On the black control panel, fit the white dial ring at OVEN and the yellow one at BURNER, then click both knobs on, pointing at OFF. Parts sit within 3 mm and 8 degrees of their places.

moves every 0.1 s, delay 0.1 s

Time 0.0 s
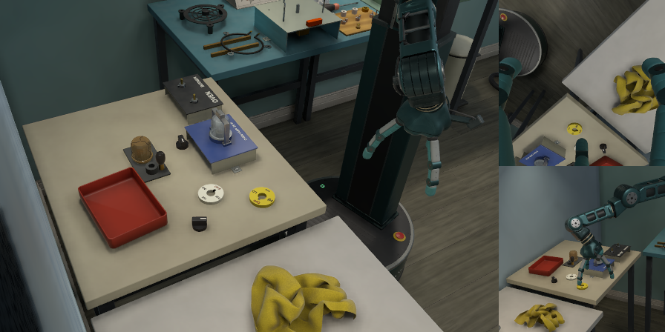C542 R593667442500600500429500429148t500416653i573542653m427542653e590589492

hold
R495504500499497501500t500506500i495497500m505497500
R487509500498493504500t500512500i490494500m510494500
R478516501497489506500t500511500i490494500m510494500
R471520502497485507500t500509500i491495500m509495500
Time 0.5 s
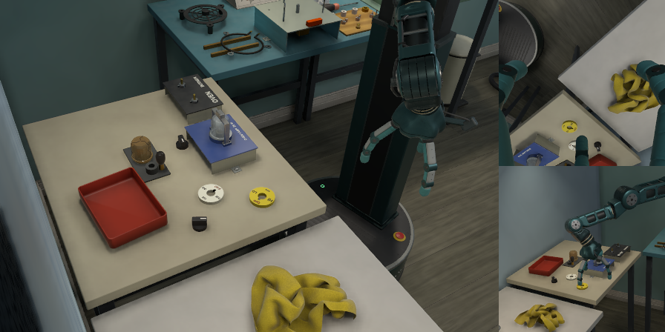C542 R589670442497600498434496425134t500425653i565538653m435538653e589591492

R466523502497482509500t500506500i491495500m509495500
R463525503497481510500t500505500i491495500m509495500
R460526504497480511500t500505500i491495500m509495500e495527507
R458526505498478511500t500507500i491495500m509495500e495535514
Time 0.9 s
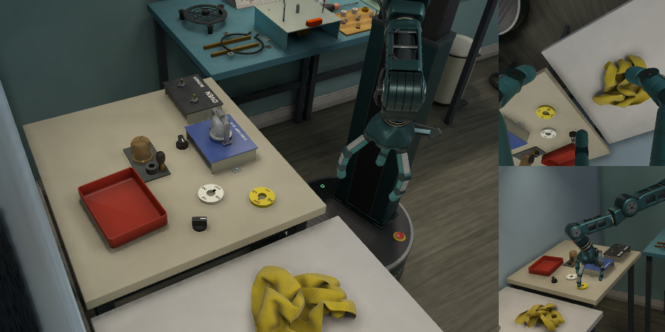C542 R574680443485599491457485411112t500433653i555532653m445532653e587601494

R458525508498478512500t500508500i491495500m509495500e495547517
R457524511499478512500t500508500i490494500m510494500e496549523
R458520515499479512500t500508500i496498500m504498500e496549528
R459516519499480511500t500508500i496498500m504498500
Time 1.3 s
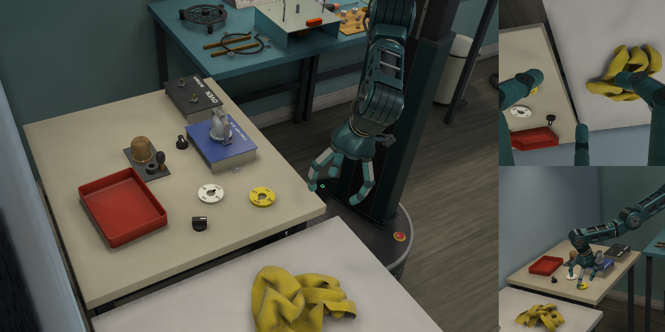C542 R555690447474595482491479403089t500442653i544525653m456525653e585618501

R462510525499482511500t500508500i497499500m503499500
R466505532498484510500t500498500
R470499538498486508500t500504499i489494498m511494498
R472493542498489507500i499500500m501500500
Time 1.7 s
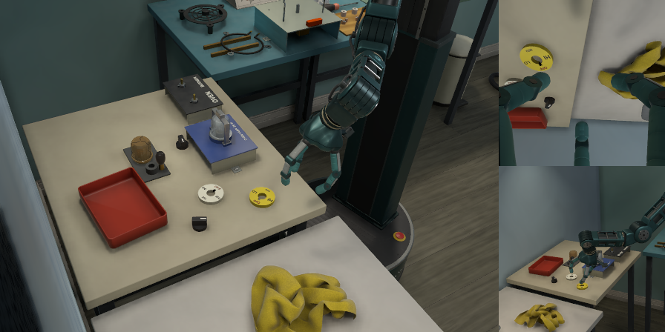C542 R539694458467590473519478404081t500448653i541524653m459524653e583638517

R475488545498491507500t500506499i495497499m505497499
R478485547499493506500t500502500i504503500m495503500
R481483547499495506500m497502500
R483482546498496505500
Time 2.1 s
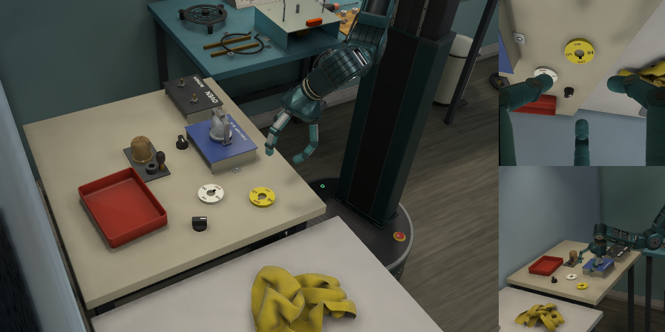C542 R528688480462586466534479408075t500453652i539522652m461523652e584655540

R485482544498497505500
R487482541498498505500
R490485536498499504500
R492488529498500503500
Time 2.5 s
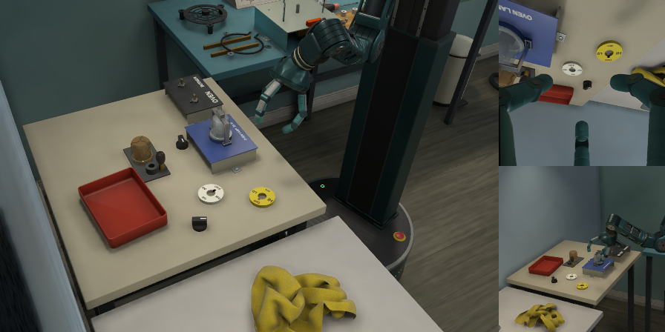C542 R523681496459583462539478410077t500453652i540523652m460523652e586659550

R495492519499500503500
hold
R500499500
R500500499
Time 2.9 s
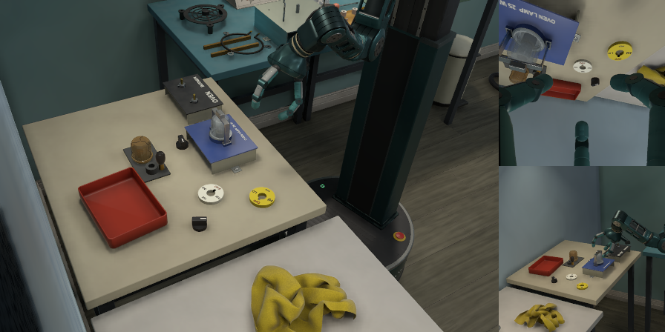C542 R521678503456581460540478411077t500453652i540523652m460523652e588661556

hold
B504500500
B515500500
B531500500
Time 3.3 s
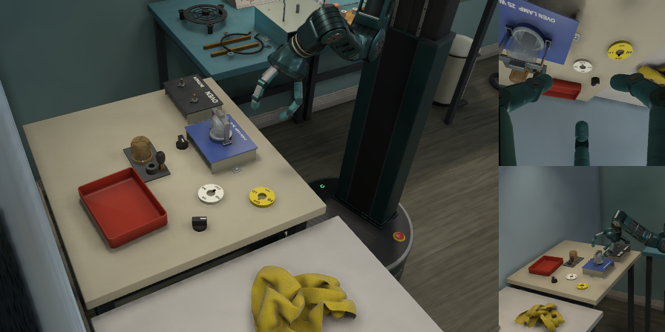C542 R521678502456581460540478411077t500453652i540523652m460523652e587661555

B545500501
B554500501
B559500501
B560500501
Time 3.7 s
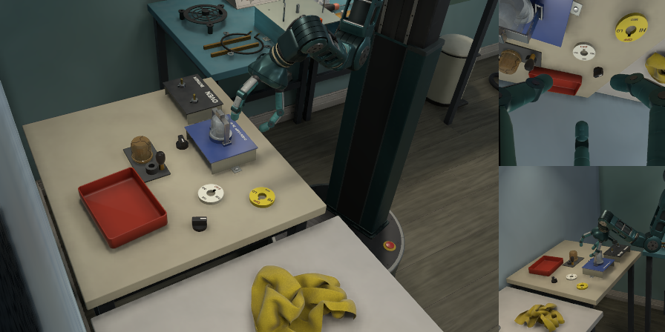C542 R507678488456581461540478411077t500453652i540523652m460523652e575661543

B555500501
B546500501
B534500500
B520500500
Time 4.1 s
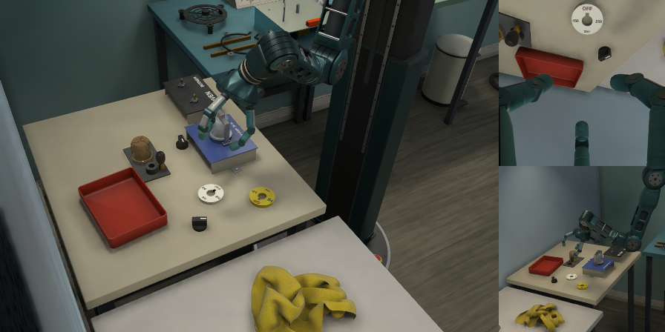C542 R491679472456581461540478411077t500453652i540523652m460523652e559661526

hold
hold
hold
hold
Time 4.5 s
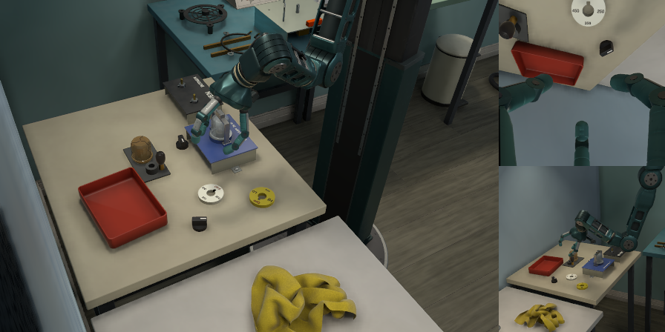C542 R489678470456581460540478411077t500453652i540523652m460523652e555661523

hold
hold
R498511499504500496500
R499520500508500492500
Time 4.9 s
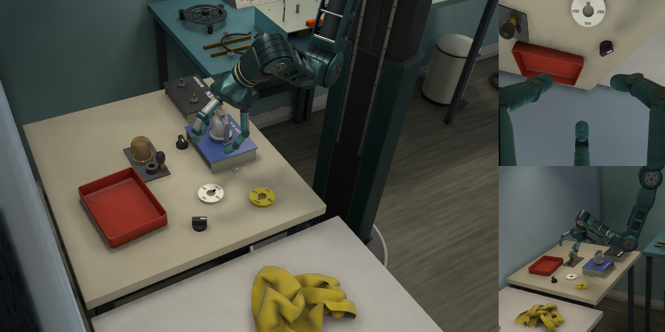C542 R489679470457581461540478411077t500453652i540523652m460523652e555661523

R498528499511500489500
R497534498513500487500
R496537498514500485500
R497538498514500484500
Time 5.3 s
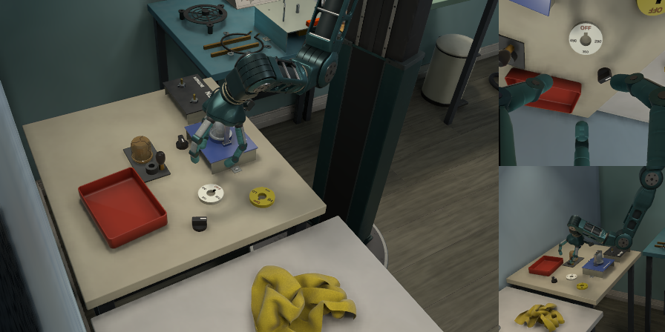C542 R489692470472593476537487408077t500453652i540523652m460523652e550658518

R499536499514500485500
R500533500513501486500
R500527501510501487500
R501521502508501490500
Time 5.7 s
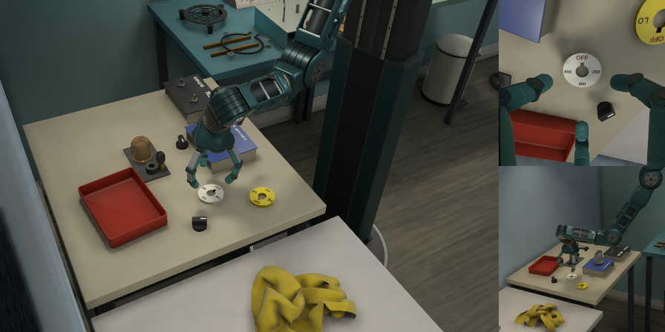C542 R489708470496600496534498406077t500453652i540523652m460523652e539650506

R501512501
R501504501501500498500
hold
R500500500500500500500
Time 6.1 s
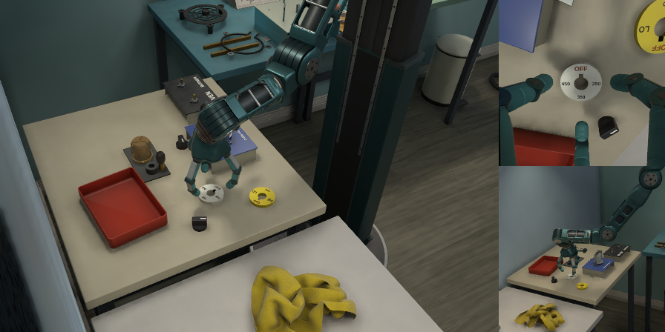C542 R489712470501600500534500406077t500453652i540523652m460523652e537648504

R500500500
R500501500
R500505500
R500509500
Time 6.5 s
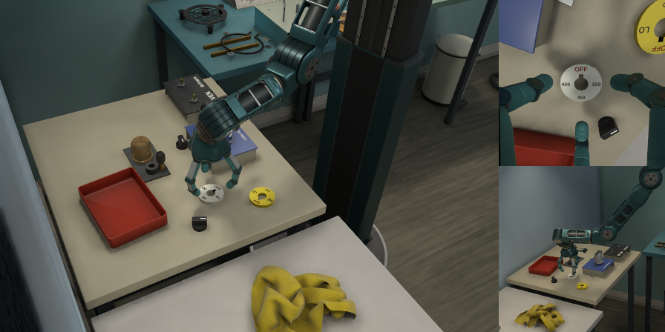C542 R489712470501600500534500406077t500453652i540523652m460523652e537648504

R501512500500500501500
R501514501
R500515501
R500514500
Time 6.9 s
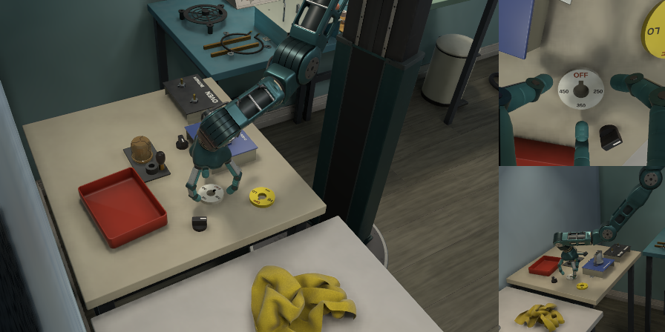C542 R489717471500600500534500406077t500453652i540523652m460523652e537647504

R500511500
R500508500
R500504500
hold
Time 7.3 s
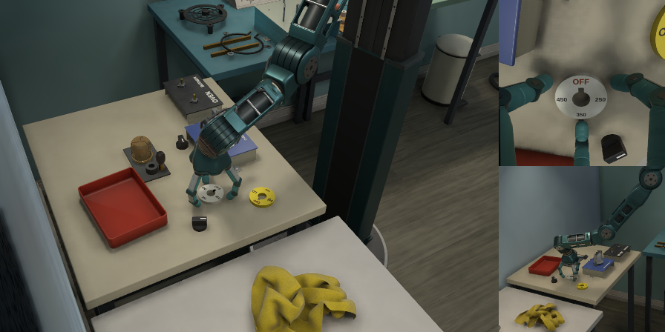C542 R489721471500600500534500406076t500453652i540523652m460523652e536646503

hold
Rt500505500i496497500m505497500
Rt500511500i491495500m509495500
Rt500512500i490494500m510494500
Rt500512500i490494500m510494500
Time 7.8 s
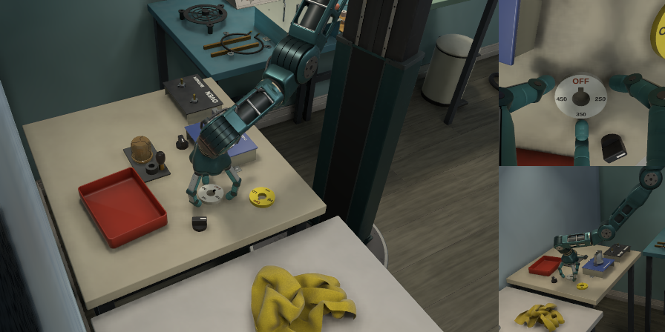C542 R489721470500600500534500406064t500460652i536521652m465520652e536646503

Rt500504500i497498500m503498500
Rt500502499i496498499m504497499
R500502501t500506498i491495498m509495497
Rt500507497i490494497m510494496
Rm510495497
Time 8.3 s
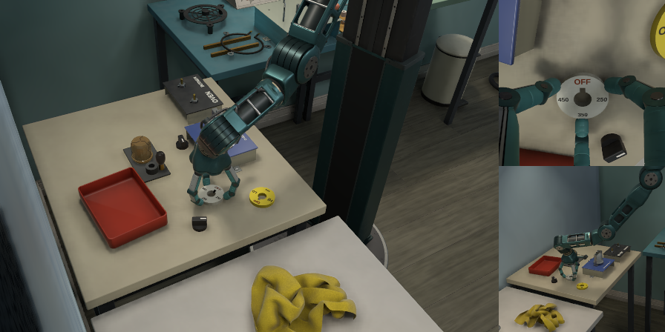C542 R489721470500600500534500406059t500463652i533519652m468519652e536646503

Rt500507498
hold
hold
R500498501
R500494501
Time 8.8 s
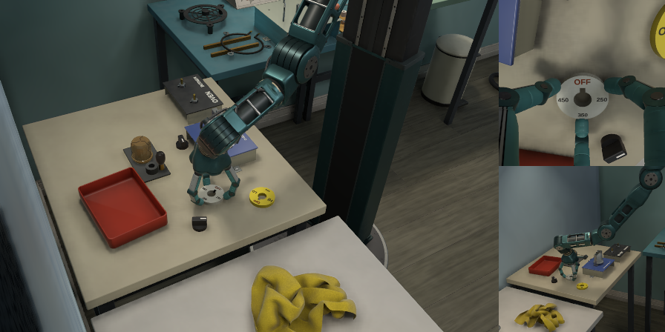C542 R489721471500600500534500406058t500463652i533519652m468519652e536646503

R500487500
R499482500500501500500
R494482499497507501500
R487485499494514501500
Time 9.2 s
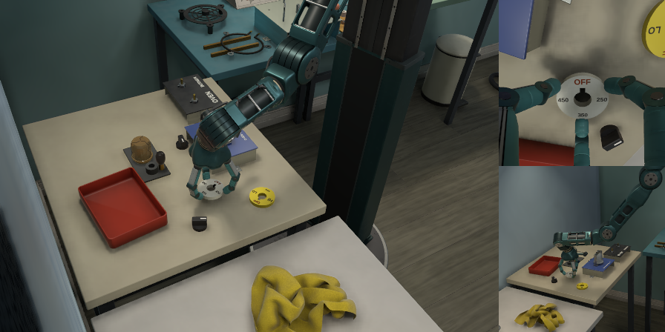C542 R489716471500600500532500405058t500463652i533519652m468519652e537647504

R480487499492521502500
R476488499491526502500
R474490500490529502500
R472490500490531502500
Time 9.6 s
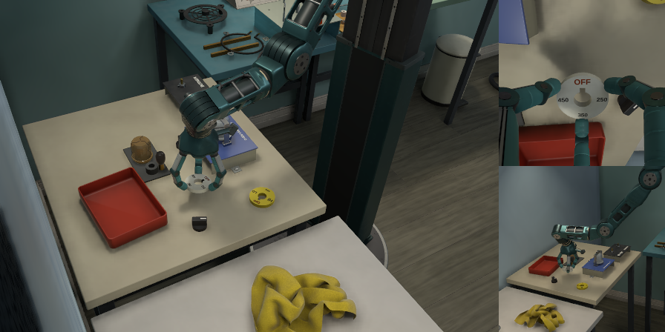C542 R478710470493599487495486401058t500463652i533519652m468519652e529644505

R472490501489534502500
R472489501489536502500
R472489503490537502500
R472488505490538501500
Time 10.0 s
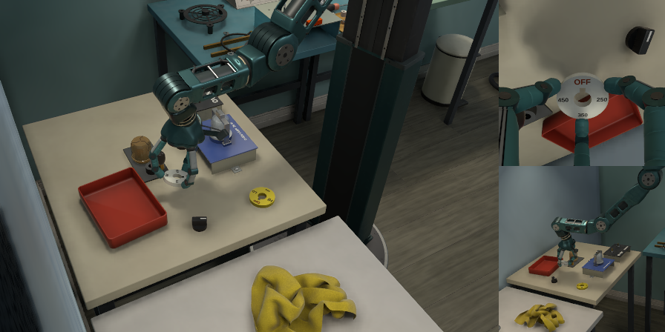C542 R468706470483596479453473416058t500463652i533519652m468519652e523640507

R474488508490539500500
R477487510491539500500
R480487513491539499500
R483488517492539498500
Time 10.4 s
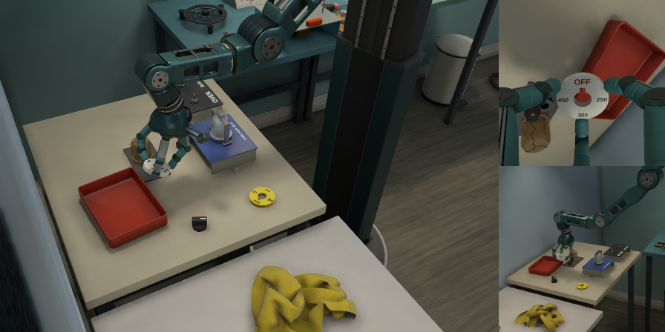C542 R456700474469593480413464466058t500463652i533519652m468519652e516638512

R487489522493539496500
R491491526493538495500
R495494531494537495500
R499496535495536494500
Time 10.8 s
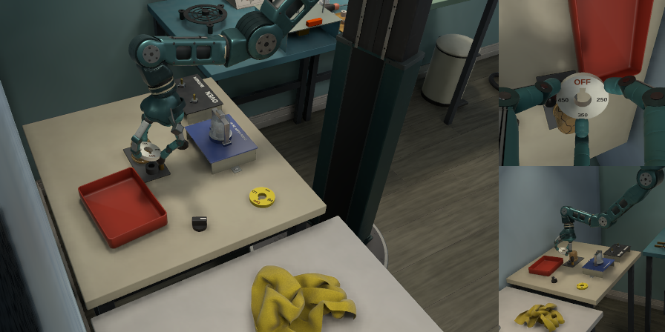C542 R452696483466593488406468515058t500463652i533519652m468519652e515640518

R502497539495534493500
R506499543495533493500
R509500546496532493500
R511501548497531492500
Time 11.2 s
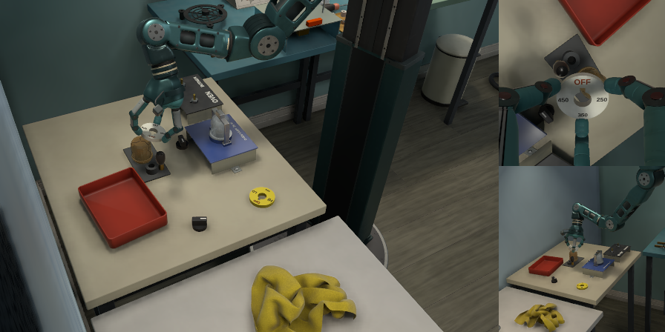C542 R453695501472596497423479561058t500463652i533519652m468519652e518646528

R513501549497530492500
R515502549497529492500
R516502549497528492500
R516502549498527492500
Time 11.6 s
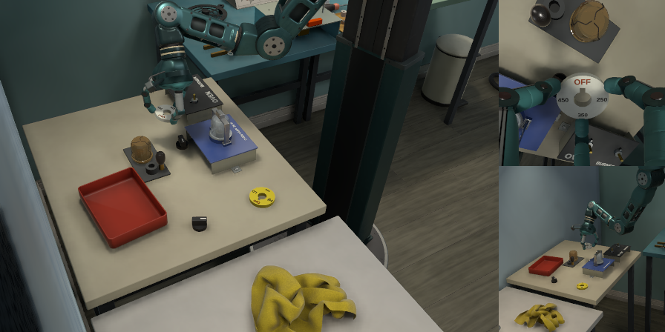C542 R459696522483599502455490589058t500463652i533519652m468519652e525652539

R516503547498525493500
R516503545498523493500
R515504542498521494500
R513505538498518495500
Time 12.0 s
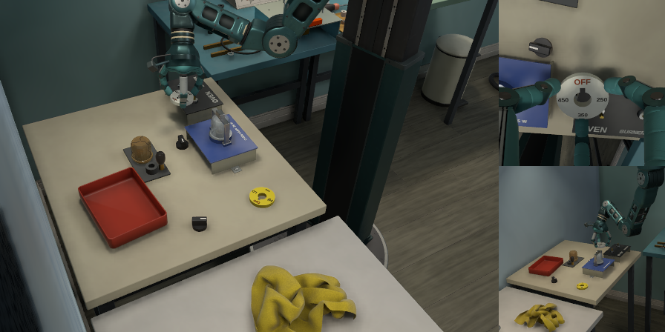C542 R467697544496600502493498600058t500463652i533519652m468519652e532655550

R511507532499515496500
R509508526499511497500
R505506514499506499500
R502502505
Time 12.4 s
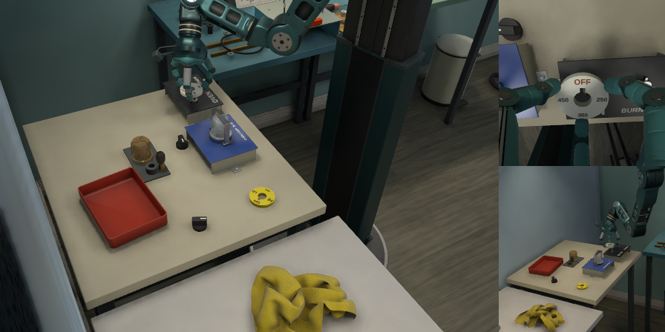C542 R471700554500600500509500600058t500463652i533519652m468519652e534656553

hold
R499500499501500500500
R499500499
hold
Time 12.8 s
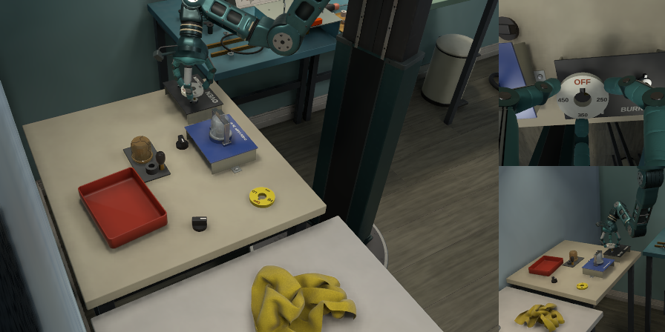C542 R471700555500600500510500600058t500463652i533519652m468519652e535657554

R501500501
R502504503500498500500
R503509505500496500500
R503514505500496500500
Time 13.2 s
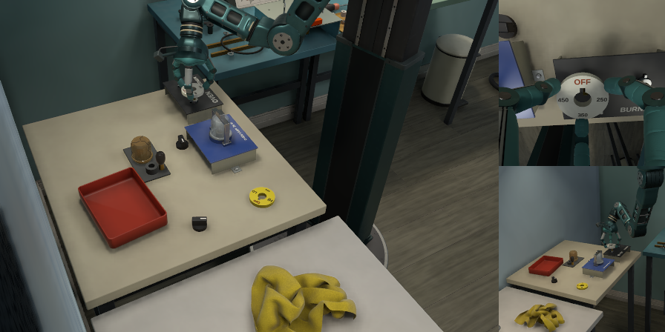C542 R472701555500600500508500600058t500463652i533519652m468519652e535657554

R502516504500496500500
R501513502
R500509501
R500507500
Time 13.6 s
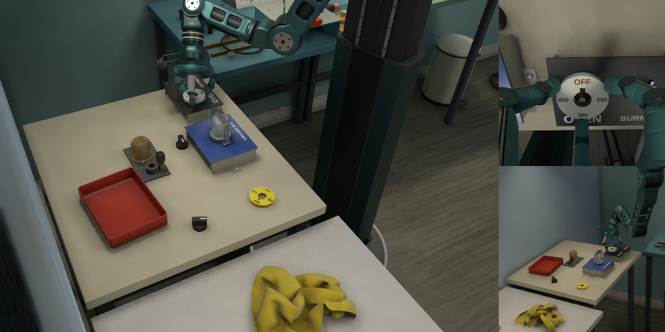C542 R472707557500600500503500600058t500463652i533519652m468519652e536657554

R500507500
R500507499
R500506500
R500504500
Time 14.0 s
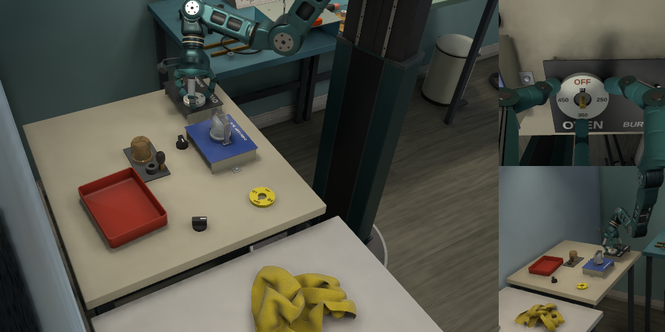C542 R472711557500600500503500600058t500463652i533519652m468519652e536657554

hold
hold
R500500500t500503499i495497499m505498499
Rt500501500i499500500m500500501
R500499500t500499500i501500500m499500500
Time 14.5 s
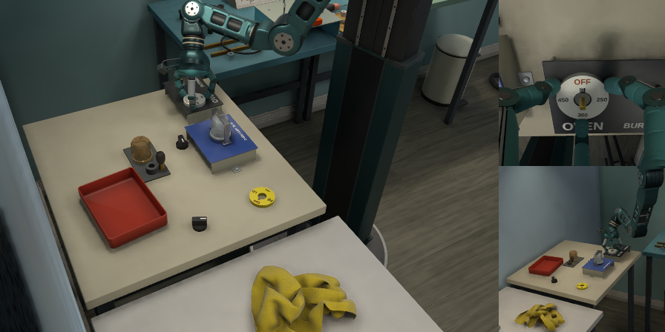C542 R472711557500600500503500600059t500463652i533519652m467519652e536657554

Rt500498500i501501500m499501500
Rt500498500i502501500m498501500
R500500500t500497500i502501500m498501500
Rt500494500i505503500m495503500
Ri504502500
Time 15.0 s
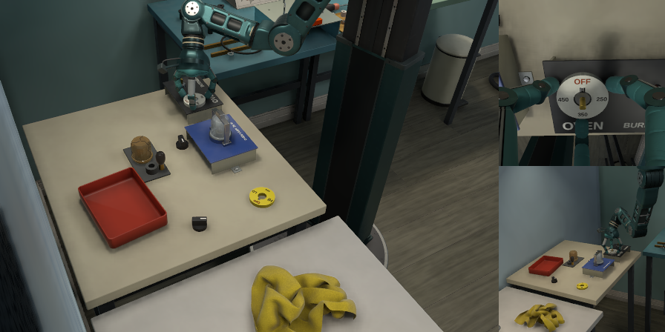C542 R472710557500600500503500600064t500460652i536521652m465520652e536657554

hold
R500499500t500497500i502501500m497502500
R500496500i502501500
R500491500
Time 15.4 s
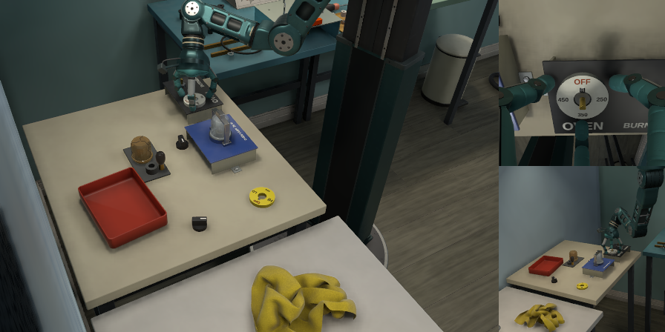C542 R472710557500600500503500600074t500455652i539523652m461523652e536657554

R500486500
R499482497500499500500
R496483487500497499500
R493485476501496498500
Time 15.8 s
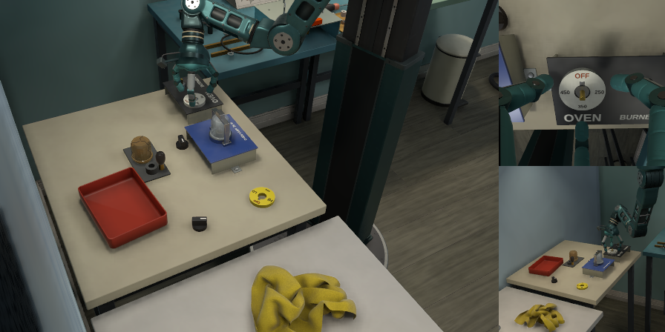C542 R472705556499600500503500600077t500453652i540523652m459523652e535657554

R490488466501495498500
R488489459502494498500
R488491453502493498500
R490492449502492498500
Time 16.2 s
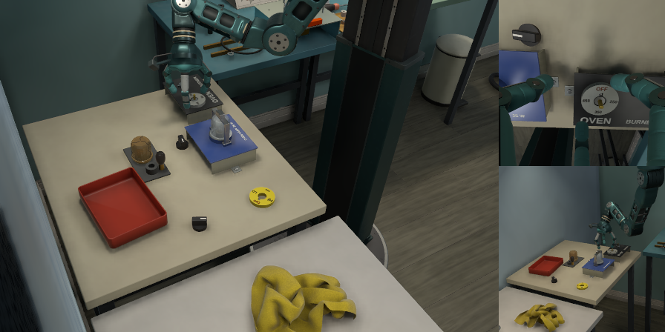C542 R468699543502600502496498600077t500453652i541523652m459523652e530655550

R492494447502493498500
R495495446502493499500
R499497445502494499500
R505498446502495500500
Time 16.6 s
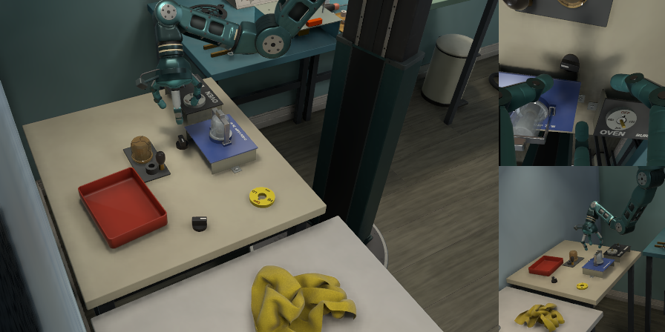C542 R465697521505600507485494599077t500453652i541523652m459523652e524651540

R512501448502496500500
R520503451501496501500
R528506454500497501500
R535509459500498501500
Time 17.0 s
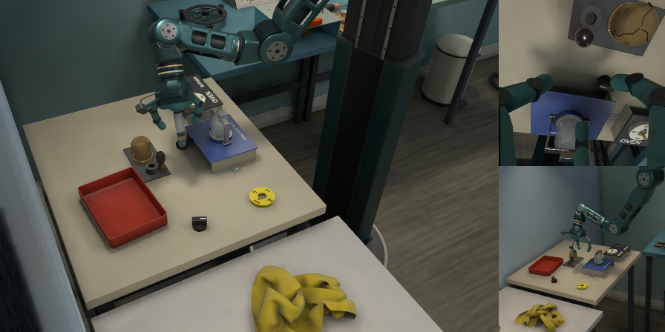C542 R469697499504599510478491597077t500453652i541523652m459523652e525651529

R540511464499498501500
R544512469498497501500
R547513473497497501500
R548514477496498501500
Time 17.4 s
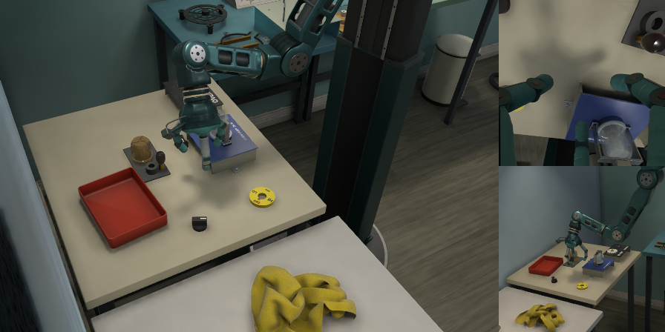C542 R488702481502600509474491596077t500453652i541523652m459523652e541658525

R548514480496498500500
R546513484496497500500
R543512486496497501500
R539511488497498501500
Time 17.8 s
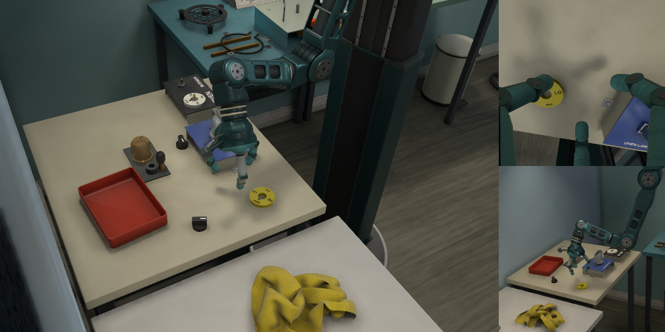C542 R506707474501600505471496596077t500453652i541523652m459523652e551661528

R532509491497498500500
R524507494
R512504497498499499500
R503501499
